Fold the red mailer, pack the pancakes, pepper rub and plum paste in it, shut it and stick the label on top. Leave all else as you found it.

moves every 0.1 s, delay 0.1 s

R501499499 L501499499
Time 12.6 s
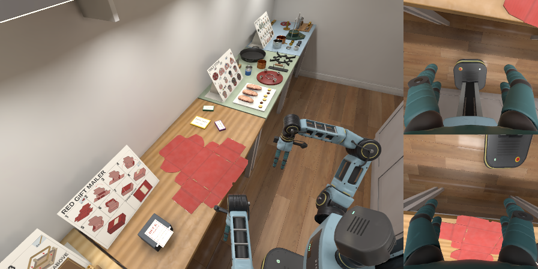C547 R586708405500600500460500408112t519434631i519566631m481566631r481434631e656671383 L520729330500600500540500592112t519566631i519434631m481434631r481566631e523687254

R501498499
R501495499e499496500 L500495499e500496500
R500491498e499491500 L500491499e500492500
R500486498e499485501 L500486498e500486500
R500481498e499481501 L501482498e499482500
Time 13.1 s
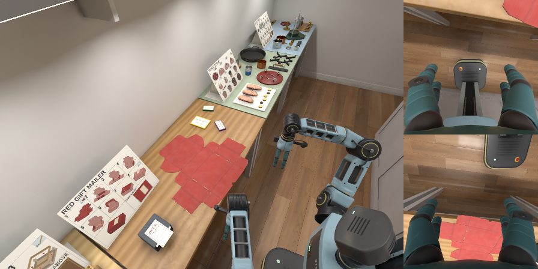C547 R586706405500600500460500408112t519434631i519566631m481566631r481434631e656669383 L520727330500600500540500592112t519566631i519434631m481434631r481566631e524685254

R501476499e499477501 L501477498e500478500
R501472499e499474500 L501472499e500475501
R501468499e498472499 L500468499e501472501
R501467498e498472499 L500467499e501472502
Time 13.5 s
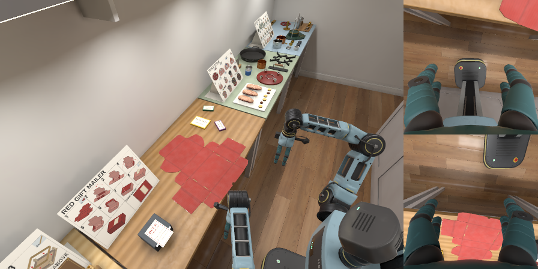C547 R586697405500600500460500408112t519434631i519566631m481566631r481434631e656660383 L520719330500600500540500592112t519566631i519434631m481434631r481566631e524676254

R500470498e498473500 L500470499e501473501
R500473498e499474500 L501473499e500474501
R500475499e499474500 L501475499e500475500
R501474499e499474500 L501474499e500475500
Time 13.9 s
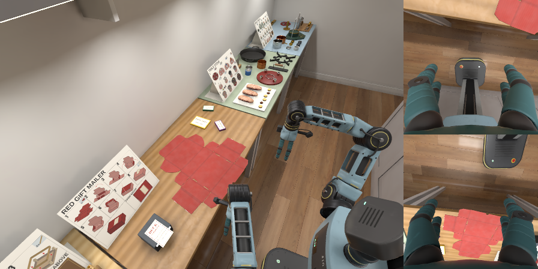C547 R585687405500600500460500408112t519434631i519566631m481566631r481434631e656651383 L520709330500600500540500592112t519566631i519434631m481434631r481566631e524667254

R501474499e500475501 L501475498e500475500
R501473499e499474501 L500474498e500475500
R501474499e499474501 L500475498e500475500
R500473498e499474500 L500473499e500475501
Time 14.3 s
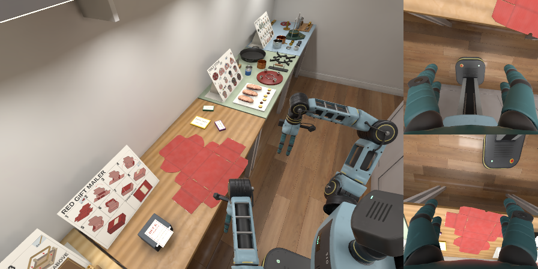C547 R586678405500600500460500408112t519434631i519566631m481566631r481434631e656642383 L520700330500600500540500592112t519566631i519434631m481434631r481566631e524658254

R500474498e499474500 L501474499e500475501
R500475498e499474500 L501474499e500475501
R501475499e500475501 L501475498e500475500
R501474499e499475501 L501474498e500475500
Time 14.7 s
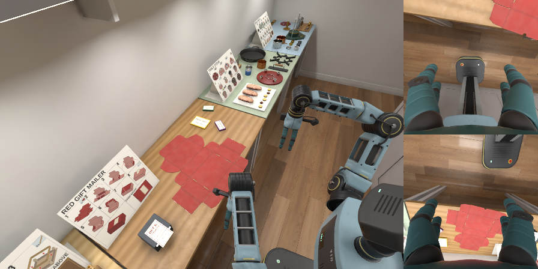C547 R585669405500600500460500408112t519434631i519566631m481566631r481434631e656633383 L520691330500600500540500592112t519566631i519434631m481434631r481566631e524649254

R501474499e499475501 L501474498e500475500
R501474498e499474500 L500475499e500475501
R501474498e499474500 L500474499e500475501
R501474498e499474500 L500475499e500475501
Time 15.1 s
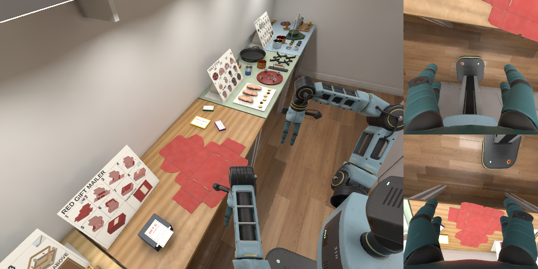C547 R586660405500600500460500408112t519434631i519566631m481566631r481434631e656624383 L520682330500600500540500592112t519566631i519434631m481434631r481566631e524640254

R500474498e499474501 L501474498e500475500
R500474498e499474501 L501474498e500475500
R501474498e499474501 L501473498e500475500
R501474499e499474500 L501474499e500475501
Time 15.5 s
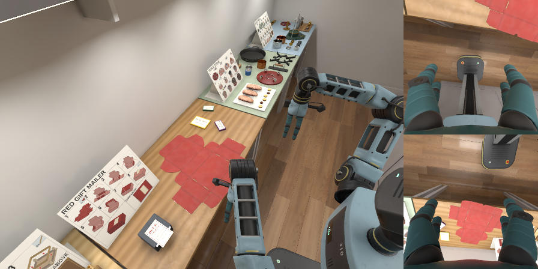C547 R585651405500600500460500408112t519434631i519566631m481566631r481434631e656615383 L520673330500600500540500592112t519566631i519434631m481434631r481566631e524631254

R501474499e499474500 L501474499e500475501
R501474499e499474500 L501474499e500475501
R501473498e499474501 L500474498e500475500
R501474498e499474501 L500474498e500475500
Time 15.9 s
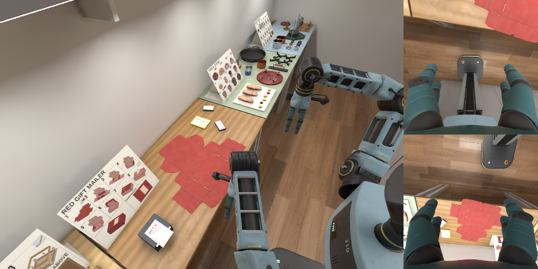C547 R586644406500600500460500408112t519434631i519566631m481566631r481434631e656608382 L520665330500600500540500592112t519566631i519434631m481434631r481566631e524624254

R500473498e499474501 L500474498e500475500
R500475498e499474501 L501476498e500475500
R501478498e500475501 L501478499e499476500
R501483498e501479502 L501483499e499480500
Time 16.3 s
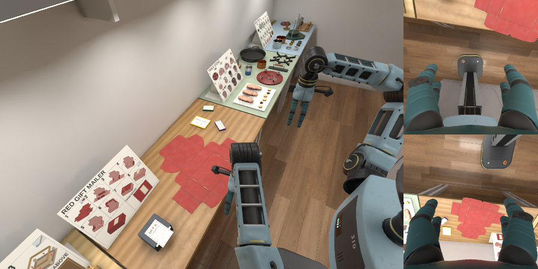C547 R585634405500600500460500408112t519434631i519566631m481566631r481434631e656597383 L520655330500600500540500592112t519566631i519434631m481434631r481566631e524613254

R501487499e500485501 L501488499e499486500
Re499492501 L501493498
hold
hold
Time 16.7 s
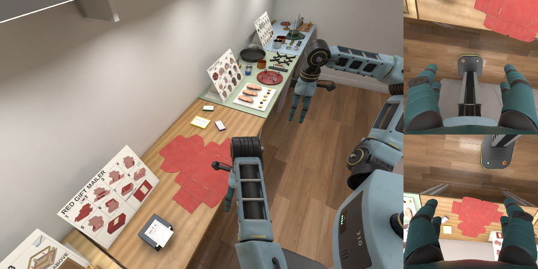C547 R586630406500600500460500408112t519434631i519566631m481566631r481434631e656593383 L520652330500600500540500592112t519566631i519434631m481434631r481566631e523610254

hold
hold
L504500500502501498500
L510502505505502494500
L519504511510503488500e496505496
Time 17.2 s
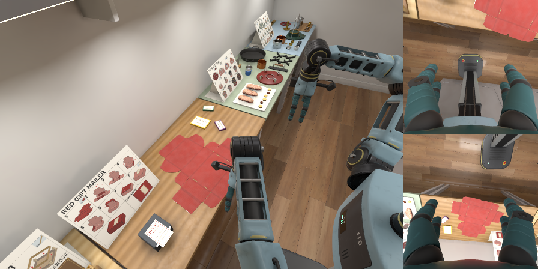C547 R585630406500600500460500408112t519434631i519566631m481566631r481434631e656593383 L520652330501600501540499592112t519566631i519434631m481434631r481566631e523610254

L530504517515504482500e494507493
L541501522520503475500e492509489
L550493527525502468500e490514486
L555481530530499462500e489516482
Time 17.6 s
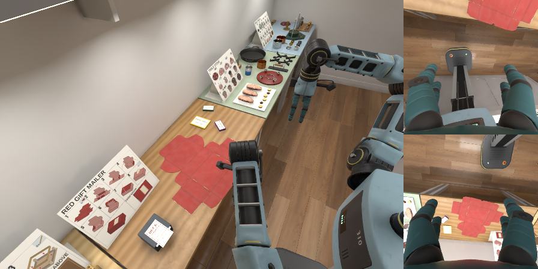C547 R585630406500600500460500408112t519434631i519566631m481566631r481434631e656593383 L529653336519597515542478588112t519566631i519434631m481434631r481566631e521612252

L553467532534494456500e487521479
L545451531535488451500e487524475
L530438529534480446500e487527473
L507431526531472443500e488529471
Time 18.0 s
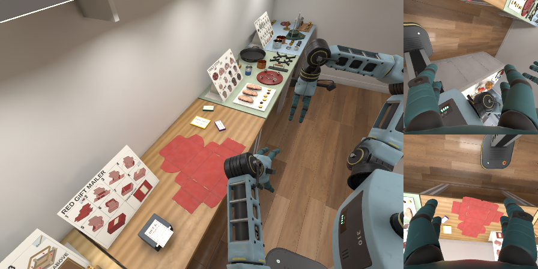C547 R585630406500600500460500408112t519434631i519566631m481566631r481434631e656593383 L550640349562559552508429570112t519566631i519434631m481434631r481566631e517619243

L478434521525464441500e489532469
R501499498 L449448515517456440500e492532467
L423473507506451440500e495531466
L403502497495447441500
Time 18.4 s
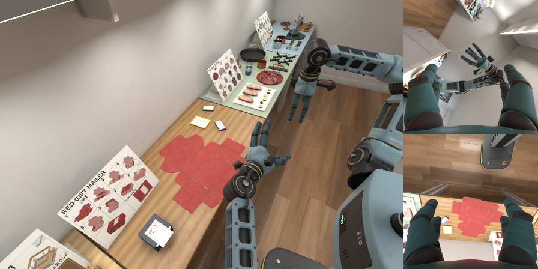C547 R585630406500600500460500408112t519434631i519566631m481566631r481434631e656593383 L542617358549497587433435536112t519566631i519434631m481434631r481566631e514629232

L393532485485446442500e499530469
L395558471477447444500e501528472
L408579456470451445500e503523474
L430593441465457446500e505518476
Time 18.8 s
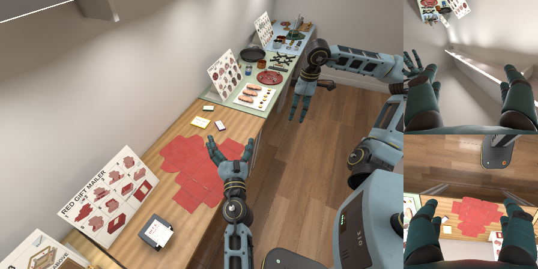C547 R585630405500600500460500408112t519434631i519566631m481566631r481434631e656593383 L504629354485503599401497485112t519566631i519434631m481434631r481566631e514638222

L455595430462463448500e506512477
L481591423461469450500e506511480
L503579421461476453500e506509484
L520565423463482457500e504508486
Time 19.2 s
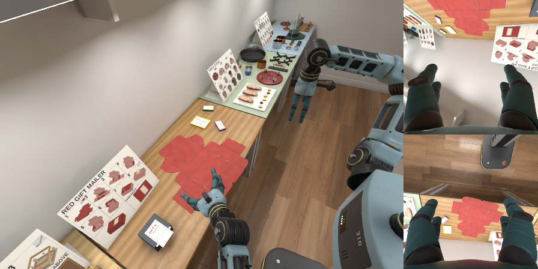C547 R585630405500600500460500408112t519434631i519566631m481566631r481434631e656593383 L488662330466559573429535439112t519566631i519434631m481434631r481566631e516643213

L530550428466488462500e505507487
L535536436471493466500e504505491
L534523445475496471500e503502493
L530514455480498477500e503502494
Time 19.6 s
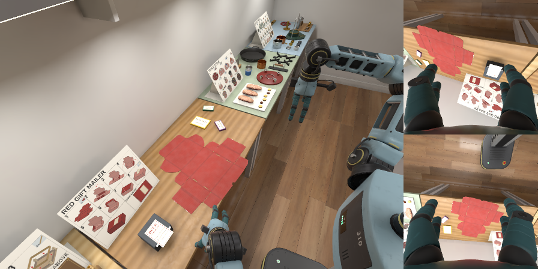C547 R585630405500600500460500408112t519434631i519566631m481566631r481434631e656593383 L498680305492591541455533417112t519566631i519434631m481434631r481566631e519645208

L524507467484500483500e501501497
L516503478490500489500e500501501
L508501489494500494500
hold
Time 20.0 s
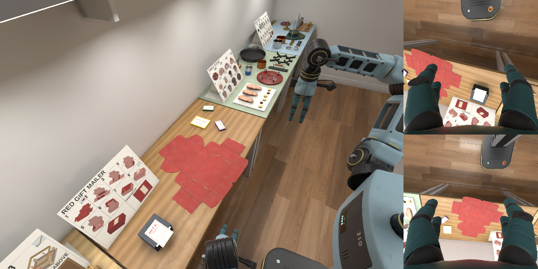C547 R585630405500600500460500408112t519434631i519566631m481566631r481434631e656593383 L506683294509596525461527412112t519566631i519434631m481434631r481566631e519645207

hold
hold
hold
hold
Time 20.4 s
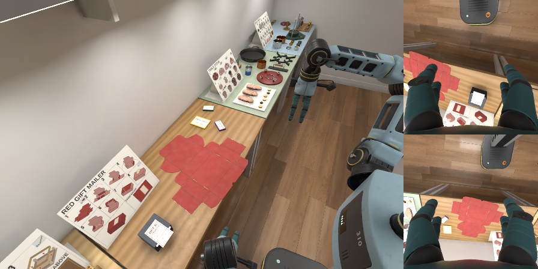C547 R585630405500600500460500408112t519434631i519566631m481566631r481434631e656593383 L506683293510597524462526411112t519566631i519434631m481434631r481566631e519645207

L502499498
hold
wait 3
R499500498499500501500
R495503495497499503500
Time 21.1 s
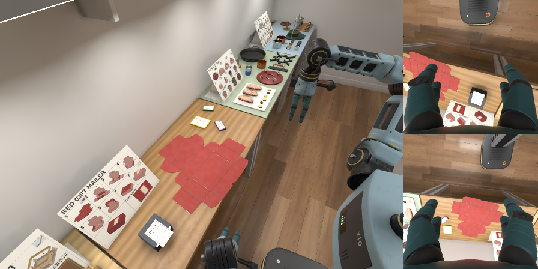C547 R585630405500600500460500408112t519434631i519566631m481566631r481434631e656593383 L507683293510597523462526411112t519566631i519434631m481434631r481566631e519645207

R488507490493498507500e501503505
R480510483488497512500e503506507
R472511476483497518500e504509509
R465510468478497523500e505513512
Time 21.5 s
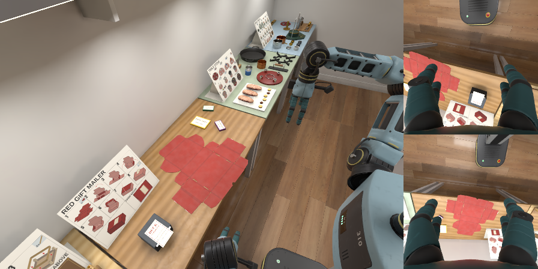C547 R580632401491599490463488408112t519434631i519566631m481566631r481434631e657595385 L507683293510597523462526411112t519566631i519434631m481434631r481566631e519645207

R458505462472499527500e505517515
R452497457466501530500e505520518
R448486456461506533500e504524520
R446475459456511534500e505528522
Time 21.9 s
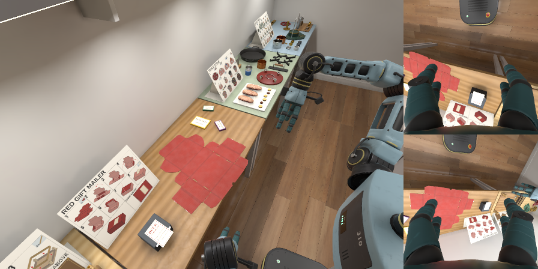C547 R564633388462583459474448418112t519434631i519566631m481566631r481434631e658601390 L507683293510597523462526411112t519566631i519434631m481434631r481566631e519645207

R446464467451517533500e504532523
R448458481445523530500e503535524
R450460500441530523500e501538524
R453472518437535513500e498541524
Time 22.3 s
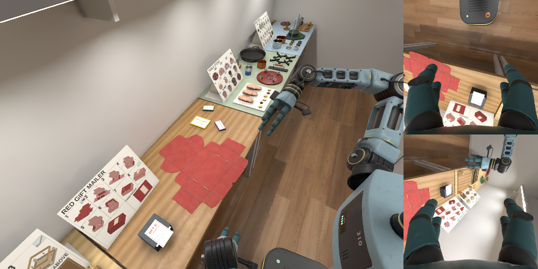C547 R544620377428530437490406467112t519434631i519566631m481566631r481434631e659611398 L507683293510597523462526411112t519566631i519434631m481434631r481566631e519645207

R456495530433537500500e494544524
R460522524423533483500e488552526
R465551503413525466500
R475576470407515452500
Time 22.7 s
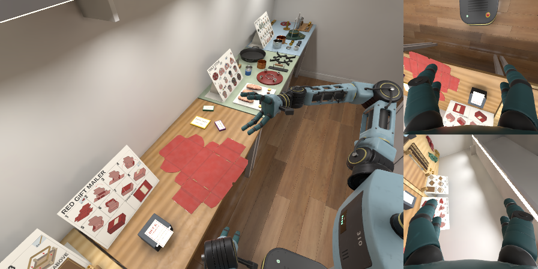C547 R530616385408491462492408539112t519434631i519566631m481566631r481434631e657622404 L507683293510597523462526411112t519566631i519434631m481434631r481566631e519645207

R489590443417507445500
R496580452458502455500e467558513
R498564476504496470500e471540507
R495550497537488482500e470525505
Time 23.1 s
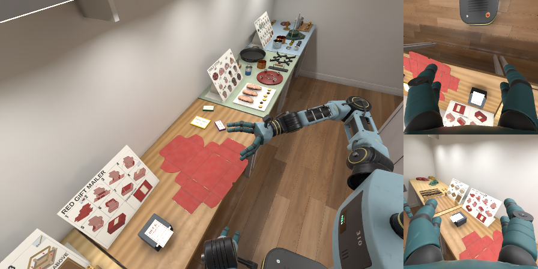C547 R522647373406521474471492595112t519434631i519566631m481566631r481434631e645647412 L507683293510597523462526411112t519566631i519434631m481434631r481566631e519645207

R495544500547480487500e468520504
R497541495549473489500e465517503
R501539489547466489500e464512502
R505536485545461490500e463506501
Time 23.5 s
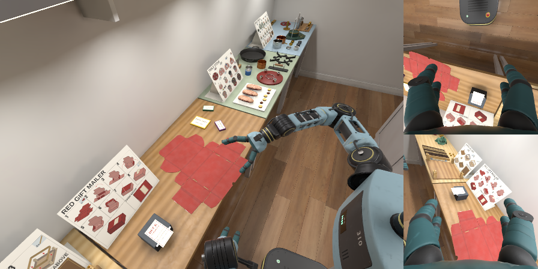C547 R521664372418550472446452569112t519434631i519566631m481566631r481434631e634653413 L507683293510597523462525411112t519566631i519434631m481434631r481566631e519645207

R509531482542457490500e464501501
R512527482539454491500e464496500
R514523483535453492500e466494499
R516519486531453492500e468492498
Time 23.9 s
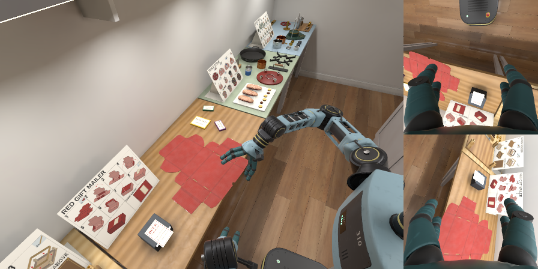C547 R524676366442575467420440504112t519434631i519566631m481566631r481434631e623653414 L507683293510597523462526411112t519566631i519434631m481434631r481566631e519645207

R517515488527454492500e469490497
R517511491523457493500e474491497
R517508494519460493500e476489496
R516505496516464494500e479488496
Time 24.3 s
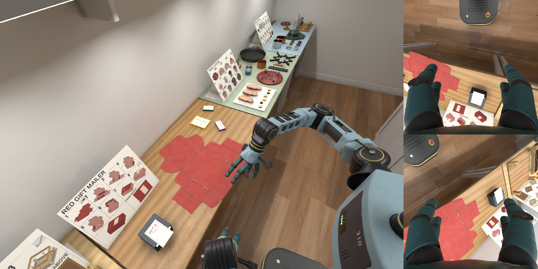C547 R530681362468589468430455444112t519434631i519566631m481566631r481434631e614649413 L507683293510597523462526411112t519566631i519434631m481434631r481566631e519645207

R514503498513469494500e481488496
R512501499510475495500e486491497
R509500500508480496500e488493497
R507500500505486497500
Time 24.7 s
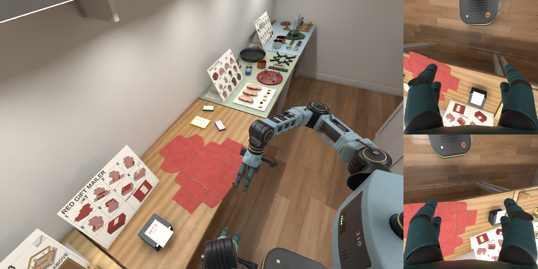C547 R534683362483595473451469419112t519434631i519566631m481566631r481434631e610646412 L507683293510597523462526411112t519566631i519434631m481434631r481566631e519645207

R504500500503492498500
hold
hold
hold
